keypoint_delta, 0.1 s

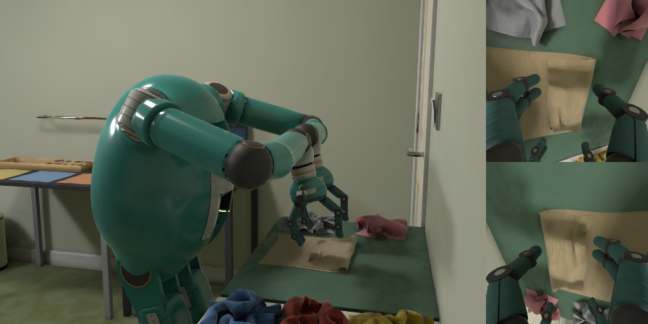R 185 407 1269, 25 96 -8, -93 26 27, 79, tips 0 -49 146, 12 48 146, -12 48 147. L 226 410 1416, 26 96 -8, 93 -27 -26, 80, tips 0 49 146, 12 -49 147, -12 -48 147. Base. Camera 1299, 0 17 98, 100 1 0

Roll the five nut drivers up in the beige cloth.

R516494495487512504475496507t500499500i500500500m500500500 L516494496480513506485495505t500500500i500500500m500500500 B500500500
